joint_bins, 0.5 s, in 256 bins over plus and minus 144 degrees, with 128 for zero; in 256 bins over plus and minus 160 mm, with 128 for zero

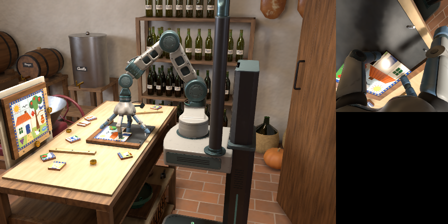R joints 82 -95 21 117 -14 38 -68, 414 -15 867, 0 19 -98, -1 98 19, 79, tips 0 -50 158, 124 0 138, 0 48 157, -124 0 138. Torso joints 570. Base. Camera -165 1301 1510, 24 -90 -35, -97 -26 0

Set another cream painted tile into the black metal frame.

126 128 125 127 129 132 133 123 128 127 128 128 128 128 128 128 128 128 128 128 128 128 128 128
